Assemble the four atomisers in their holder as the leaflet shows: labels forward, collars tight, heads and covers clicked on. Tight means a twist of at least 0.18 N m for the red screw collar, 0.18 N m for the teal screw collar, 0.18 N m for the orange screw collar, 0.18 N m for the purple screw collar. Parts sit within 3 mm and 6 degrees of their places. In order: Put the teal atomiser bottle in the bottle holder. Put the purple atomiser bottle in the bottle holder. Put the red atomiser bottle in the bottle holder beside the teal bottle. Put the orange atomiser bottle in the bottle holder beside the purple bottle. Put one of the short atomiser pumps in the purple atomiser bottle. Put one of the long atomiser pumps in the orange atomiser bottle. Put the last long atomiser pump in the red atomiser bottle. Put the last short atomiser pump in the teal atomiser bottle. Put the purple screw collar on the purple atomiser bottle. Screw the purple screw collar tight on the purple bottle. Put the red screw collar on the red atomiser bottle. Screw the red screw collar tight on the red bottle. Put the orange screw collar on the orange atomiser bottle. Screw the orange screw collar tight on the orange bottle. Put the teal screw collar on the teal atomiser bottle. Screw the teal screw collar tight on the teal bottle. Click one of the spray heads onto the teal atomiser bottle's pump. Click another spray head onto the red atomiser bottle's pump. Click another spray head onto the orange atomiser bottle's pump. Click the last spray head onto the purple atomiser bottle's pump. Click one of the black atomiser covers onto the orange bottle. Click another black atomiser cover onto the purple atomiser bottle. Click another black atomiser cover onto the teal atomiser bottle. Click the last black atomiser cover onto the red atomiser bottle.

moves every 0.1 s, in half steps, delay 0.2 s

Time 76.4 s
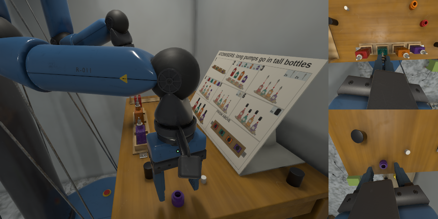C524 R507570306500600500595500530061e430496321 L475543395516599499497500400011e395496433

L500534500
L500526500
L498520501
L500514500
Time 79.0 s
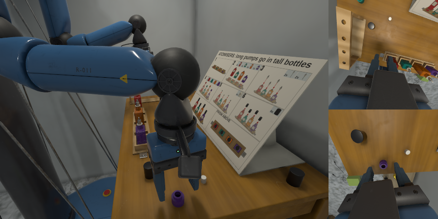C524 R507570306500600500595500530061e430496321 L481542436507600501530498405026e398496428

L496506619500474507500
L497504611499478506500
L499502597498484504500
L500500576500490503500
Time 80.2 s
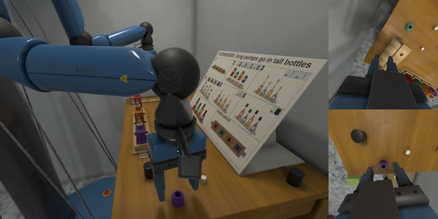C524 R507571306500600500595500530061e430496321 L480544478500600500555500417026e414496435

R500526500
R500514500
hold
hold
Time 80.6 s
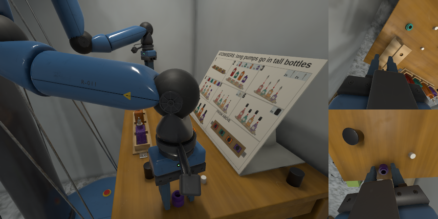C524 R507578306500600500595500531041e431496321 L480544478500600500555500417026e414496435

hold
hold
R500500500500500500460
hold
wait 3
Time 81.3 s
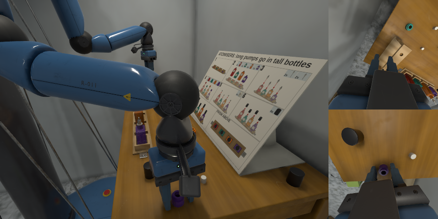C524 R507578306500600500595500531034e432496321 L480544478500600500555500417026e414496435

hold
R498488501500498500500
R496466505500492500500
R489448519500480500500
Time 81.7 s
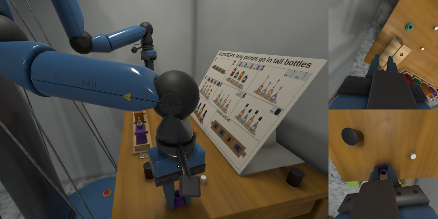C524 R507578306500600500595500531025e432496321 L480544478500600500555500417026e414496435

R478436540500462500500
R468430557500444500500
R462432569501432502500
R461436573501426502500
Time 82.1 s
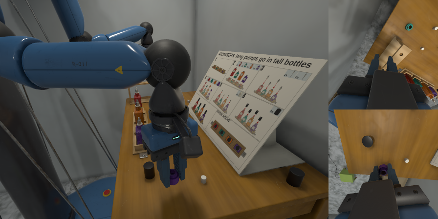C524 R504565312501600500586499551025e426497322 L480544478500600500555500417026e414496435

R460440576501424502500
R459444577501422502500
R458450580501422502500
R456458584501424502500
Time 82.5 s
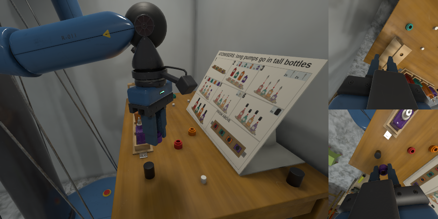C524 R495551329501600500545500589025e416496322 L480544478500600500555500417026e414496435

R454470588501430502500
R458486580501440502500
R465504570501454502500
R475518550501470502500
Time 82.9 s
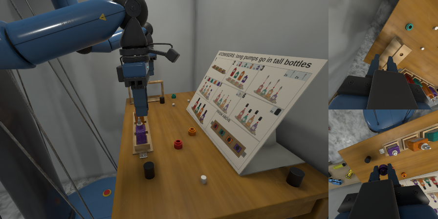C524 R486543347500600499492501600025e412496318 L480544478500600500555500417026e414496435

R488528527503482500500
R496526511
R498514504500498500500
hold
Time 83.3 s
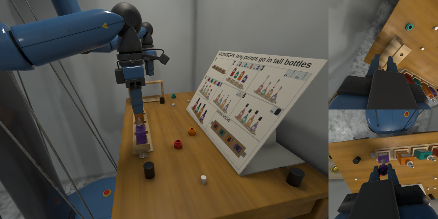C524 R481547356500600500472500596025e413496316 L480544478500600500555500417026e414496435

R500498500
hold
hold
hold
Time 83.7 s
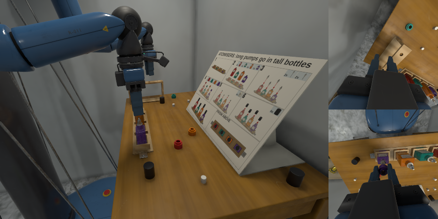C524 R481548356500600500472500596025e413496315 L480544478500600500555500417026e414496435

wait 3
R500512500
R499524498
R499530498
R500530500
R500526500
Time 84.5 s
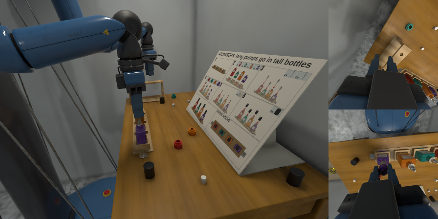C524 R481551356500600500472500596025e413496315 L480544478500600500555500417026e414496435

R500518500
R500510500
R500506500
R499506498
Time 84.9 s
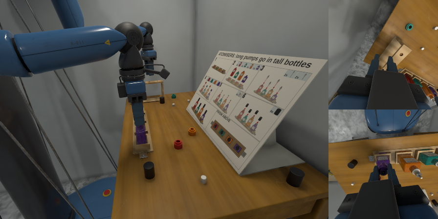C524 R481556356500600500472500596025e413496315 L480544478500600500555500417026e414496435

hold
R500502500
hold
hold
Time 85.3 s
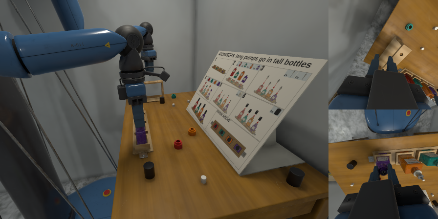C524 R481558356500600500472500596025e413496315 L480544478500600500555500417026e414496435

R500502500500534500500
R500502500500570500500
R500502500500594500500
R500502500500608500500
R500502500500614500500
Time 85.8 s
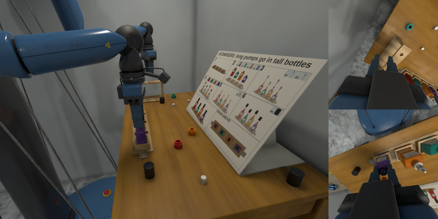C524 R481558356500600500506500600025e413496315 L480544478500600500555500417026e414496435

R498502501500614500500
R497502500500614500500
R499502498500614500500
R499502498500616500500
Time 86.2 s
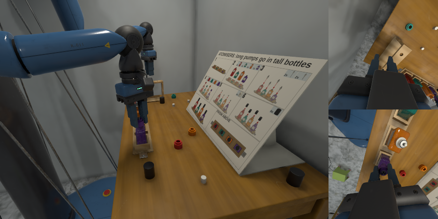C524 R481558356500600500580500561025e413496315 L480544478500600500555500417026e414496435

R498502501500616500500
R498502501500614500500
R499502498501614502500
R499502498501614502500
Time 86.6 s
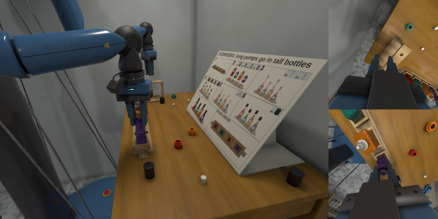C524 R481558356501600500597499477025e412496315 L480544478500600500555500417026e414496435

R500502500500614503500
R498502501500612503500
R497502500500612500500
R497502500500614500500
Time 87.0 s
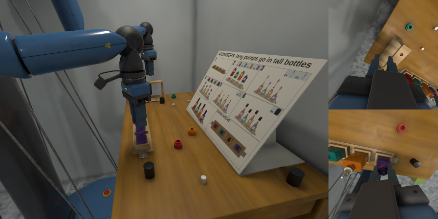C524 R481558356500600500545500411025e413496315 L480544478500600500555500417026e414496435

R497502500501614502500
R497502500501614502500
R500502500500614500500
R500502500500614500500
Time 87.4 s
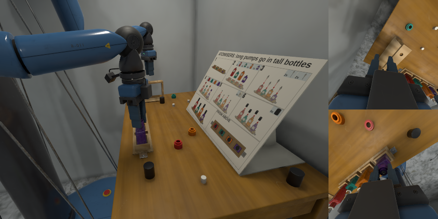C524 R481558356500600500461500408025e413496315 L480544478500600500555500417026e414496435

R500502500500614500500
R500502500500612500500
R500502500500612500500
R500502500500614500500
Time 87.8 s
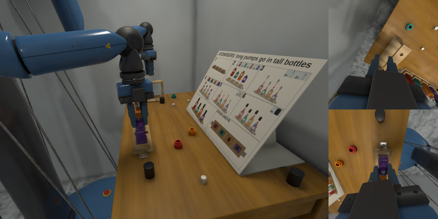C524 R481558356500600500404500471025e413496315 L480544478500600500555500417026e414496435

R500502500500612500500
R500502500500598500500
R500500500500580500500
R500500500500548500500
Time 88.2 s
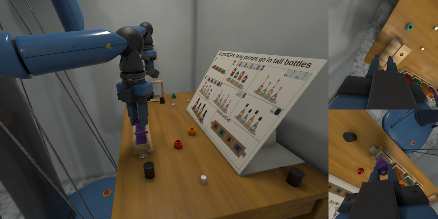C524 R481558356500600500415500552025e413496315 L480544478500600500555500417026e414496435

hold
hold
hold
R500500500500500500510
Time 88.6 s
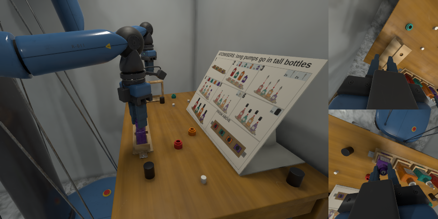C524 R481558356500600500434500575025e413496315 L480544478500600500555500417026e414496435

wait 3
R500500500
hold
R500500500500482500500
R500500500500452500500
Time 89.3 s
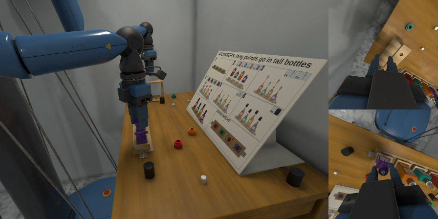C524 R481558356500600500434500575035e413496315 L480544478500600500555500417026e414496435

R500500500502426499500
R500500500502406499500
R499498498500396500500
R499498498500394500500
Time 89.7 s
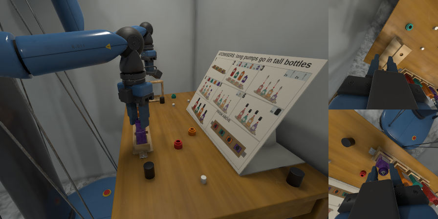C524 R481559356500600500413500549035e413496315 L480544478500600500555500417026e414496435

R500500500500394500500
R500500500500394500500
R500500500500394500500
R500500500500394500500
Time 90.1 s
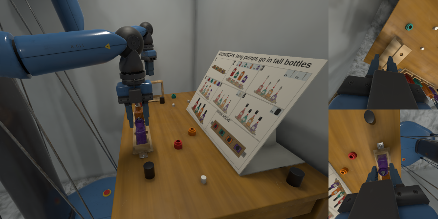C524 R481559356500600500404500471035e413496315 L480544478500600500555500417026e414496435

R500500500500392500500
R500500500500392500500
R500500500500394500500
R500498500500394500500
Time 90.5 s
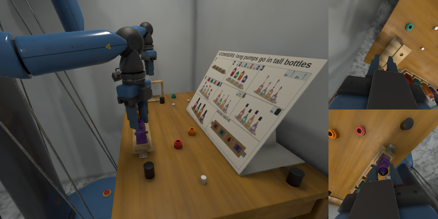C524 R481559356500600500456500410035e413496315 L480544478500600500555500417026e414496435

R498498501500394500500
R500500500500394500500
R500500500500394500500
R500500500500394500500
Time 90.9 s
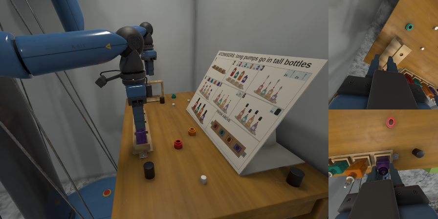C524 R481558356500600500535500406035e413496315 L480544478500600500555500417026e414496435

R500500500500392500500
R500500500500394500500
R500500500500394500500
R500500500500392500500
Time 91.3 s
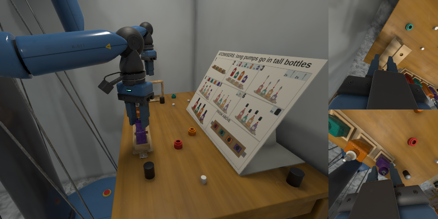C524 R481559356500600500593500462035e413496315 L480544478500600500555500417026e414496435

R500498500500392500500
R500498500502394499500
R500500500502394499500
R499500498500394500500
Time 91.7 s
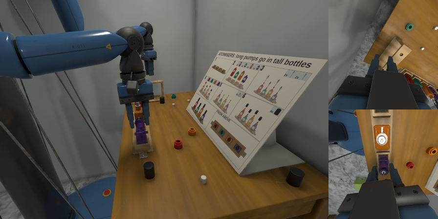C524 R481559356500600500591501542035e413496315 L480544478500600500555500417026e414496435

R499500498500394500500
R500500500500394500500
R500500500499400498500
R500498500500414500500
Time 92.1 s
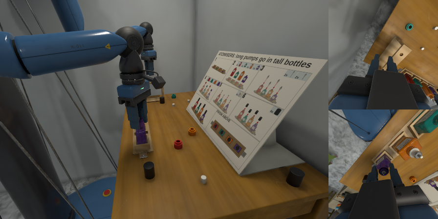C524 R481559356500600500531500595035e413496315 L480544478500600500555500417026e414496435

R500498500500440500500
R500500500500472500500
hold
hold
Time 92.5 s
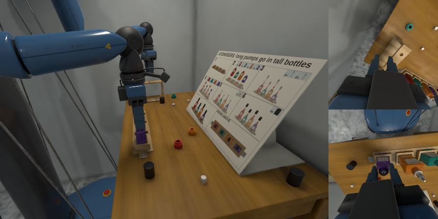C524 R481558356500600500473500596035e413496315 L480544478500600500555500417026e414496435

R500500500500502500465
hold
hold
hold
hold
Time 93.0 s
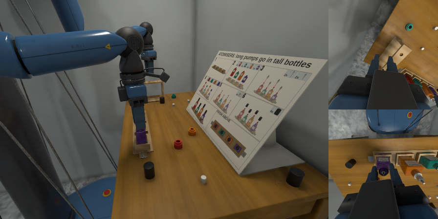C524 R481559356500600500466500594035e413496315 L480544478500600500555500417026e414496435

hold
R500498500500506500500
R500498500500534500500
R500500500500566500500
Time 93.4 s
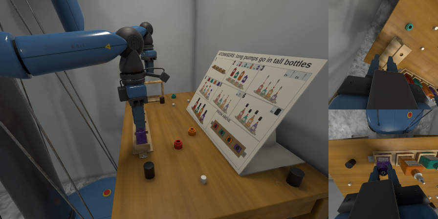C524 R481559356500600500466500594026e413496315 L480544478500600500555500417026e414496435

R500500500500592500500
R500500500500608500500
R500500500500614500500
R500500500499614498500
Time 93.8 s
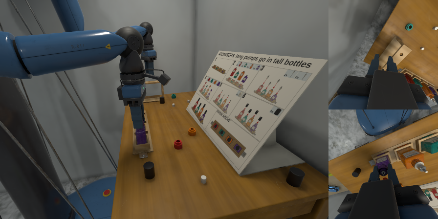C524 R481559356500600500511500599026e413496315 L480544478500600500555500417026e414496435

R500500500499614498500
R500500500500616500500
R500500500500616500500
R499500498500614500500
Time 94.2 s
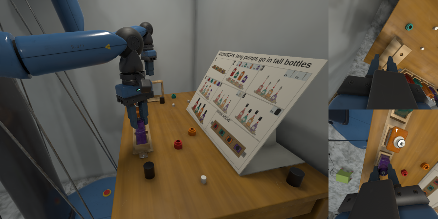C524 R481559356500600500584500555026e413496315 L480544478500600500555500417026e414496435

R499500498500614500500
R499500498500616500500
R499500498500616500500
R499500498498614501500
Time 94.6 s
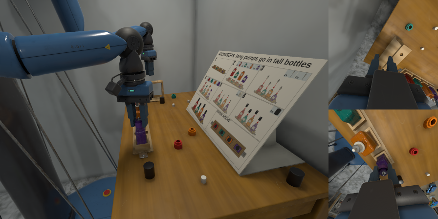C524 R481559356500600500596500470026e413496315 L480544478500600500555500417026e414496435

R499500498500614503500
R500500500501614502500
R500500500500614500500
R498500501500616500500
